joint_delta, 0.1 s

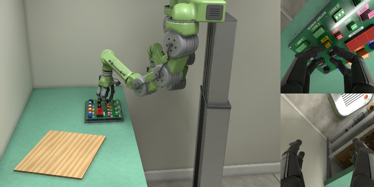R joints 66 -32 42 107 110 160 -17, 189 -439 43, 0 0 -100, 50 87 0, 126, tips 18 -74 147, 18 74 147, -18 74 147, -18 -74 147. L joints -45 23 22 66 130 132 57, 462 -177 66, 9 -5 -99, 49 87 0, 20, tips 18 21 147, 18 -15 147, -18 -15 147, -18 15 147. Torso joints 725. Base. Camera 182 1585 805, 4 -93 -37, -100 -5 2

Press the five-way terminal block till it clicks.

L500499501501500500500490t500495500i500506500m500506500r500494500 B500500500
